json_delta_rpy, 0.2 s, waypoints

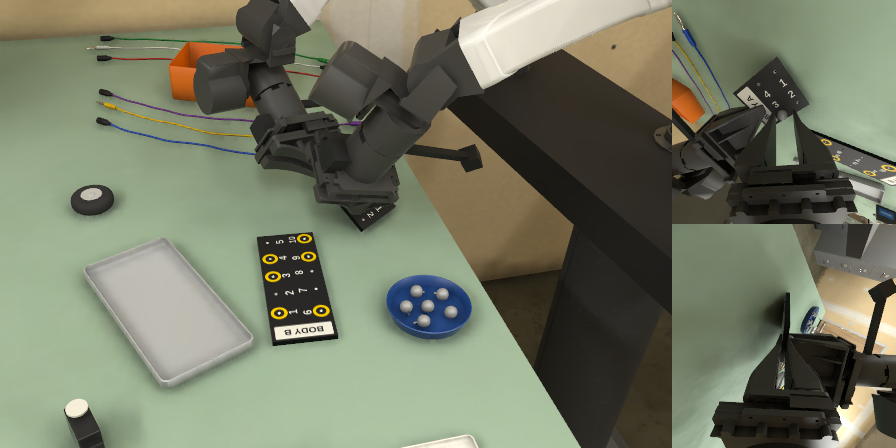R 452 -73 36, -14 84 -52, -26 48 84, 5. L 458 -32 37, 26 -48 -84, 11 88 -47, 24. Camera 777 644 563, -32 -73 -60, -93 38 3

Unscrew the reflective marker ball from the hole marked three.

{"right": {"position": {"x": 0.0, "y": -0.1, "z": 0.2}, "rotation": {"roll": -0.2, "pitch": 0.0, "yaw": 0.0}, "grip": 0.00}, "left": {"position": {"x": -1.6, "y": -0.2, "z": -0.9}, "rotation": {"roll": 8.1, "pitch": -10.1, "yaw": -20.7}}}
